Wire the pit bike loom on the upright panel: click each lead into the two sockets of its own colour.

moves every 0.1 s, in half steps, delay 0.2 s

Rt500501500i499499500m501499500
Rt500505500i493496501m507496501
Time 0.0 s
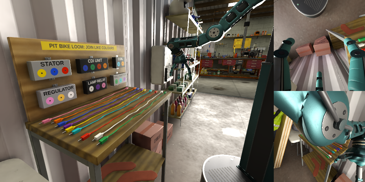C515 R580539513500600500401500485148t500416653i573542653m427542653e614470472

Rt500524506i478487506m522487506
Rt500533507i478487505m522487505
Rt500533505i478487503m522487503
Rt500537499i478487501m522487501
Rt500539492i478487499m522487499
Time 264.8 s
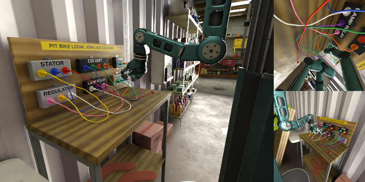C515 R492533441465563570473422556034t500530607i520512652m480512653e565496382

R571554579499528498500
R569556580499528498500
R564554575502526499500
R556548569502524499500
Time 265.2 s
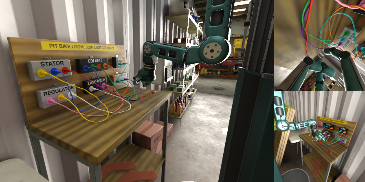C515 R509544457480563575484423561034t500530607i520512652m480512653e566496380

R547540559500520500500
R538534549500516500500
R529524535500512500500
R519516523499508498500
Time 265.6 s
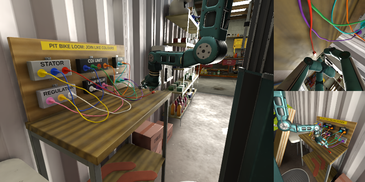C515 R519553470491563577493422563034t500530607i520512652m480512653e563496384

R510508512
R503502503500502500500
hold
hold
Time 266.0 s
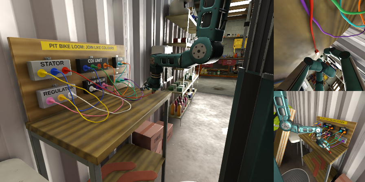C515 R522555473494563577495423563034t500530607i520512652m480512653e561496385

R504506505
R510514512
R513520515502500499500
R510520514
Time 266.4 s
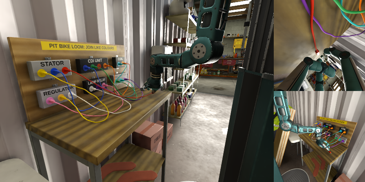C515 R523557474494563577496422563034t500530607i520512652m480512653e561496386

R507518508
R504516505
R503514503
R501510502
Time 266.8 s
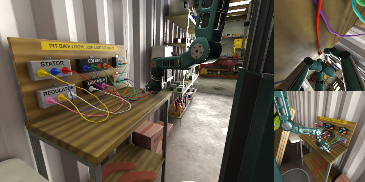C515 R525561476494563578495422562034t500530607i520512652m480512653e561495387

hold
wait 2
Ri491495500m508495500
Ri485492496m515491495
Ri485491495m516491494
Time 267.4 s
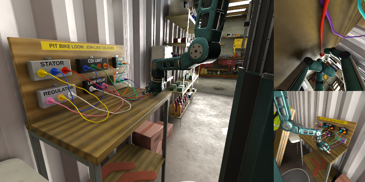C515 R525562476494563578495422562034t500530607i520512652m480512653e560495388

Ri483490490m518490490
Ri482489488m518489488
hold
hold
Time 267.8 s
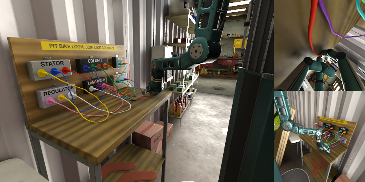C515 R525562477494562578495422562022t500530607i512507651m488507651e560495388

R501504498i484491490
Rt500500499
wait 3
R501484498
R496462495498498499500
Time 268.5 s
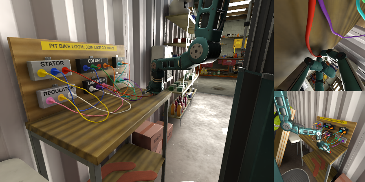C515 R525562477494562578495422562021t500530606i511506650m488507651e560495388

R482438489500492500500
R468424478500484500500
R452418466500474500500
R438418458500466500500
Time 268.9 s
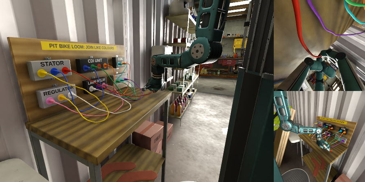C515 R523553475491563577493422562021t500530606i511506650m488507651e562496385

R426424453500458500500
R421430450500454500500
R417434452500454500500
R412438451500454500500
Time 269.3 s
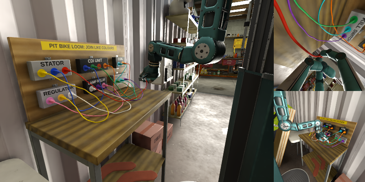C515 R509536466472563572477422559021t500530606i511506650m488507651e562496384

R409442452500454500500
R407446454500454500500
R403450460501454502500
R399456467501458502500
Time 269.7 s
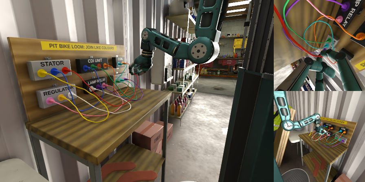C515 R490523455450563559459423548021t500530606i511506650m488507651e556495389

R400466478501464502500
R403474489501472502500
R418486503499482498500
R433494513497490497500
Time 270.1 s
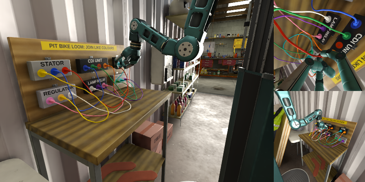C515 R468515449435562543448422534021t500530606i511506650m488507651e544492397

R453498518
R469500515
R486500508
hold
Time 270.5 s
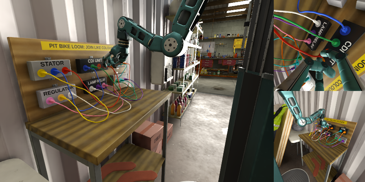C515 R455514452433564538444423532021t500530606i511506650m488507651e534488402

hold
hold
hold
hold
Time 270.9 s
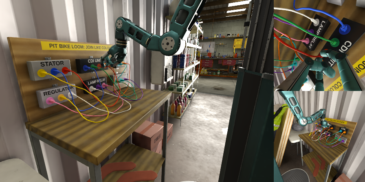C515 R454514453433564538445423532021t500530606i511506650m488507651e534488402

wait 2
R501500502500494500500
R501502502502488499500
R501502504502486501500
R499502504502486501500
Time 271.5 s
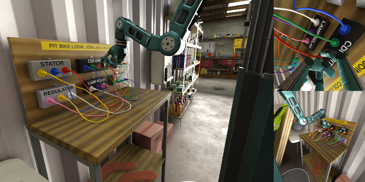C515 R454514453432564537444423530021t500530606i511506650m488507651e534488403

R497500503
R493498504500496500500
R491500505
R487500506
